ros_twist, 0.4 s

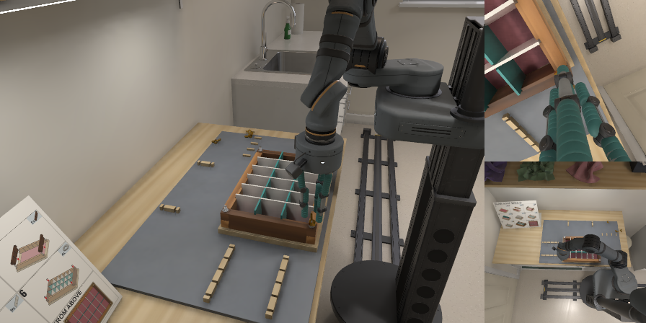R 275 431 122, 0 0 -100, -96 -28 0, 27. Base. Camera 205 1134 671, 29 -81 -50, -95 -31 -3

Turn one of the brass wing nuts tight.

twist: {linear: {x: -0.061, y: 0.010, z: -0.010}, angular: {x: 0.00, y: 0.00, z: 0.50}}
gripper: {position: 0.000}
cmd_vel: {linear: {x: 0.000, y: 0.000}, angular: {z: 0.000}}
